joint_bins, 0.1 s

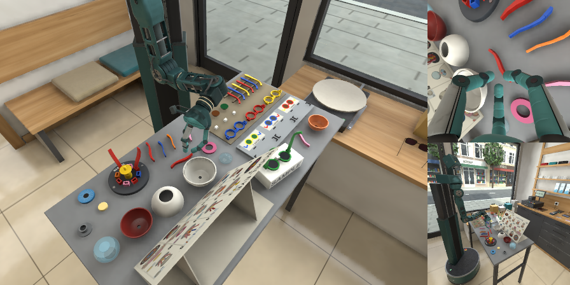R joints -50 1 104 -73 -91 -106, 421 117 54, 43 -34 -83, -68 48 -55, 19, tips 0 -18 152, 16 9 153, -15 9 152. Torso joints 731. Base. Camera 1014 159 759, -65 5 -75, 7 100 1

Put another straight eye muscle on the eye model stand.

123 128 116 118 126 141 33 128 128 128 128 128 128 128 128 128 128 128 128 128
